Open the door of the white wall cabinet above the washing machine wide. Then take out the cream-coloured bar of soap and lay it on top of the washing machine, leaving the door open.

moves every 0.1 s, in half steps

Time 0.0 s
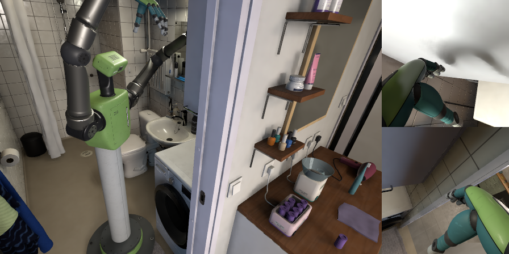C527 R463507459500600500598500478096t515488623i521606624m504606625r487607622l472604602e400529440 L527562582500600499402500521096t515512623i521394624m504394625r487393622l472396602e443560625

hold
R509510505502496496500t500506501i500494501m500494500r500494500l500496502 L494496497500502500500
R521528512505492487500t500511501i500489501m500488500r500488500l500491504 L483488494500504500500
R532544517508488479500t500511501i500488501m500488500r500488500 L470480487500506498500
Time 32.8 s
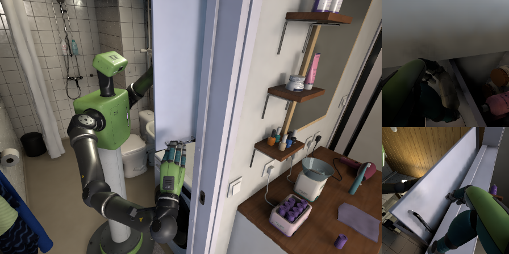C527 R493603391518513598491401514096t515488623i521604625m504606625r488607621l472604602e424642385 L539538482563565543441505580075t514497625i522407626m504406625r488412621l472411609e465552544

hold
hold
hold
hold
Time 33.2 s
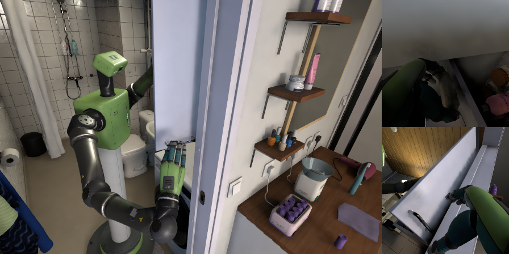C527 R493603391518513598491401514096t515488623i521604625m504606625r488607621l472604602e424642385 L539538482563565543441505580075t513497625i522407626m505406626r488412621l472411609e465552544

hold
hold
hold
hold
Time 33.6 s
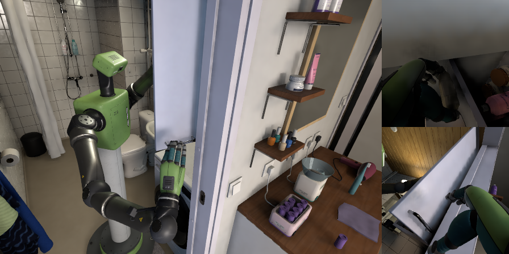C527 R493603391518513598491401514096t515488623i521604625m504606625r488607621l472604602e424642385 L539538482563565543441505580075t513497625i522407626m505406626r488412621l472411609e465552544

hold
hold
Lt501478499i498513501
hold
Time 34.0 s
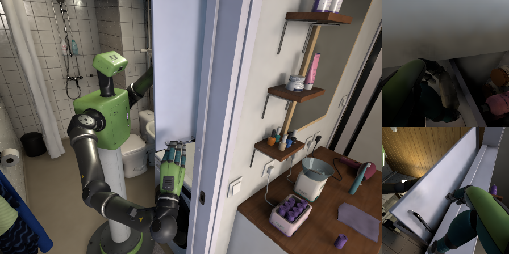C527 R493603391518513598491401514096t515488623i521604625m504606625r488607621l472604602e424642385 L539538482563565543441505580075t513497625i521407626m505406626r488412621l472411609e465552544

hold
hold
hold
hold
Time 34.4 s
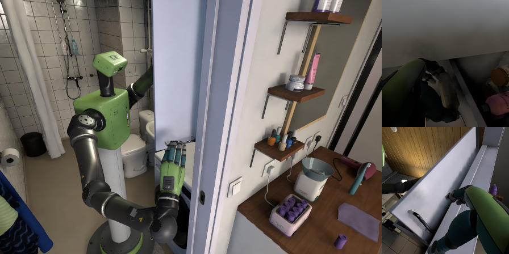C527 R493603391518513598491401514096t515488623i521604625m504606625r488607621l472604602e424642385 L539538482563565543441505580075t514497625i521407626m504406626r488412621l472411609e465552544

hold
hold
hold
hold
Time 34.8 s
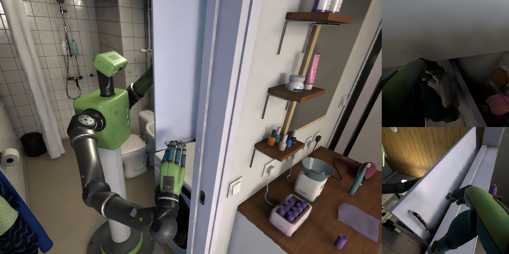C527 R493603391518513598491401514096t515488623i521604625m504606625r488607621l472604602e424642385 L539538482563565543441505580075t514497625i521407626m504406626r488412621l472411609e465552544

hold
hold
hold
hold
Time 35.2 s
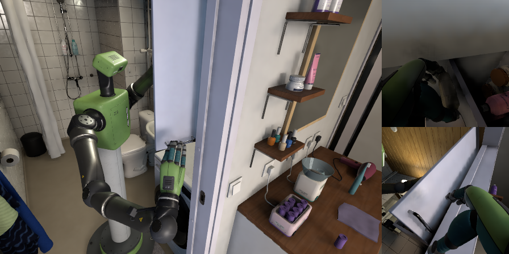C527 R493603391518513598491401514096t515488623i521604625m504606625r488607621l472604602e424642385 L539538482563565543441505580075t514497625i521407626m504406626r488412621l472411609e465552544

hold
hold
hold
hold
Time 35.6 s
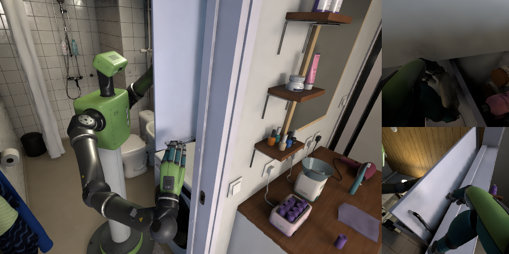C527 R493603391518513598491401514096t515488623i521604625m504606625r488607621l472604602e424642385 L539538482563565543441505580075t514497625i521407626m504406626r488412621l472411609e465552544

hold
hold
hold
hold
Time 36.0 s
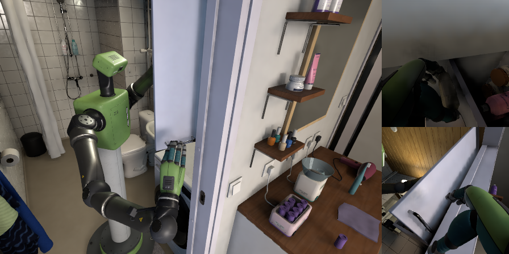C527 R493603391518513598491401514096t515488623i521604625m504606625r488607621l472604602e424642385 L539538482563565543441505580075t514497625i521407626m504406626r488412621l472411609e465552544

hold
Lt502478499m500509499
hold
hold
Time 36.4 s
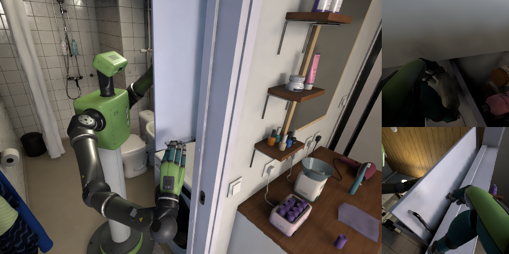C527 R493603391518513598491401514096t515488623i521604625m504606625r488607621l472604602e424642385 L539538482563565543441505580075t515497625i521407626m504407625r488412621l472411609e465552544

hold
hold
hold
hold
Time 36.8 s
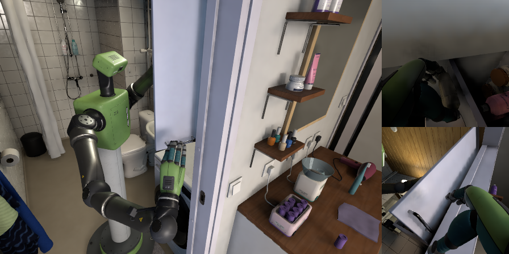C527 R493603391518513598491401514096t515488623i521604625m504606625r488607621l472604602e424642385 L539538482563565543441505580075t515497625i521407626m504407625r488412621l472411609e465552544

hold
Lt499477499i500512501
hold
hold
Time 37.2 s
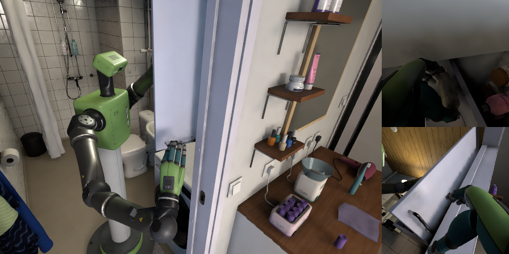C527 R493603391518513598491401514096t515488623i521604625m504606625r488607621l472604602e424642385 L539538482563565543441505580075t514497625i521407626m504407625r488412621l472411609e465552544

hold
hold
hold
hold
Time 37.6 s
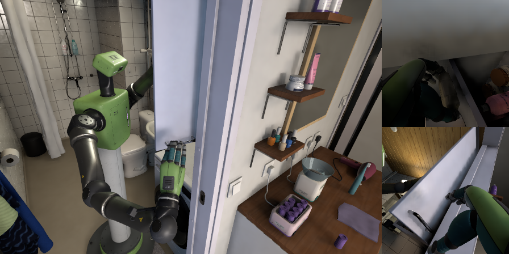C527 R493603391518513598491401514096t515488623i521604625m504606625r488607621l472604602e424642385 L539538482563565543441505580075t514497625i521407626m504407625r488412621l472411609e465552544

hold
hold
hold
hold
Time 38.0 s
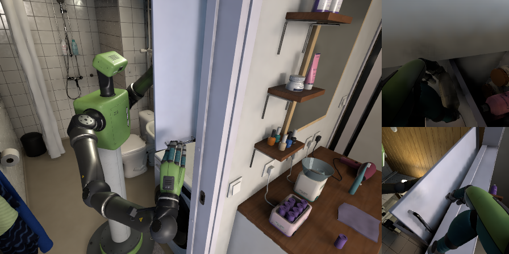C527 R493603391518513598491401514096t515488623i521604625m504606625r488607621l472604602e424642385 L539538482563565543441505580075t514497625i521407626m504407625r488412621l472411609e465552544

hold
hold
hold
hold
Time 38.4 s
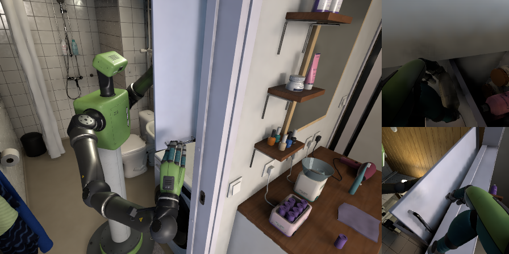C527 R493603391518513598491401514096t515488623i521604625m504606625r488607621l472604602e424642385 L539538482563565543441505580075t514497625i521407626m504407625r488412621l472411609e465552544

hold
hold
L477498492
L452500485
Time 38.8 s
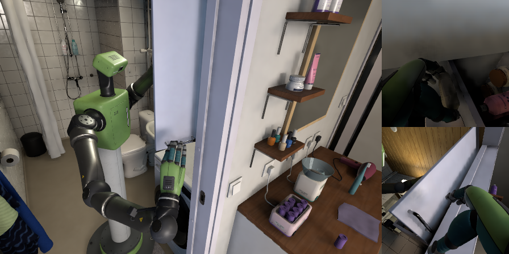C527 R493604391518513598491401514096t515488623i521604625m504606625r488607621l472604602e424642385 L536538481563565543441505580075t514497625i521407626m504406625r488412621l472411609e465552545

L436512483
L434532485e497490530
L443558492500498500500e509496541
L452582501e519508546
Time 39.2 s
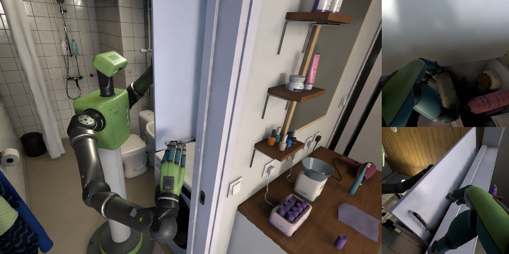C527 R493603391518512598491401514096t515488623i521604625m504606625r488607621l472604602e424642385 L522547478564564543440505580075t514497625i521407626m504406625r488412621l472411609e465550551

L463598508500498502500e527518547
L467604514500496502500e527522541
L471606515e526524539
L474608521500498502500e526526537
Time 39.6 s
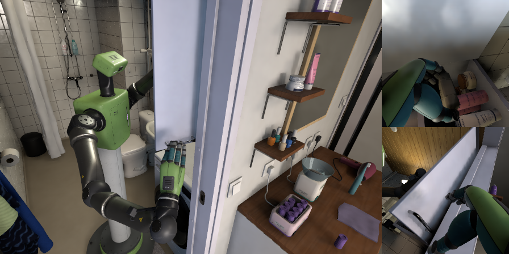C527 R493603391518512598491401514096t515488623i521604625m504606625r488607621l472604602e424642385 L515570481563564544439505579075t514497625i521407626m504406625r488412621l472411609e471554561

L481606526500498502500e526528535
L483606528500496502500e526530531
L483604530e523530528
L483608530e523532526
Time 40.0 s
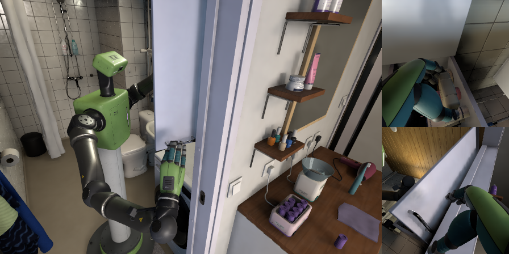C527 R493603391518512598491401514096t515488623i521604625m504606625r488607621l472604602e424642385 L511593488562564545438505578075t514497625i521407626m504406625r488412621l472411609e476561569

L483606530500498500500
L483604528
L483608530500498502500
L487606532500496502500e521538508
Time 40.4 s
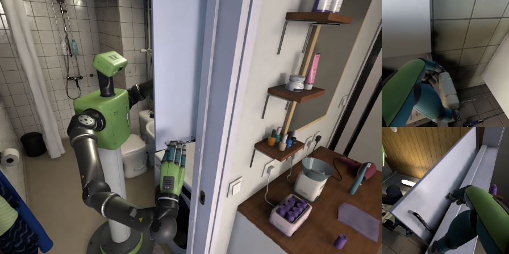C527 R493603391518513598491401514096t515488623i521604625m504606625r488607621l472604602e424642385 L508617494561565546437505577075t514497625i521407626m504406625r488412621l472411609e482569573

L493604531e521538506
L498606532e523544508
L506606538500498500500e523550512
L510606539e522554514
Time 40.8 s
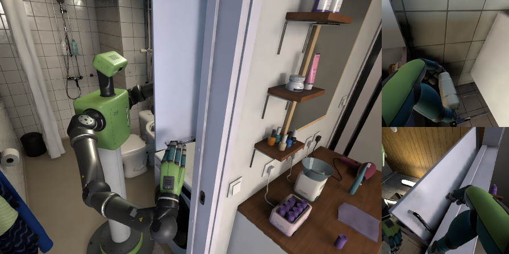C527 R493603391518513598491401514096t515488623i521604625m504606625r488607621l472604602e424642385 L508640502560564547435505576075t514497625i521407626m504406625r488412621l472411609e486579575

L512604537e520558514
L512604537500498500500e518558514
L510604539e515560512
L510604539e513562513
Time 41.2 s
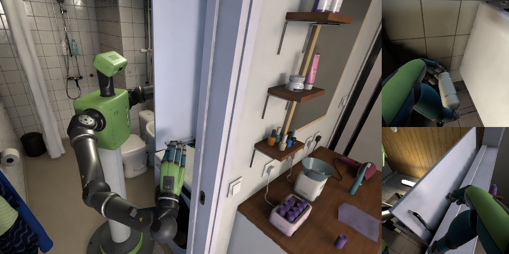C527 R493603391518513598491401514096t515488623i521604625m504606625r488607621l472604602e424642385 L510660509560565548435505575075t514497625i521407626m504406625r488412621l472411609e490591578

L512604539e511562513
L512604537500498500500e509564511
L512604537
L512602537e501586528
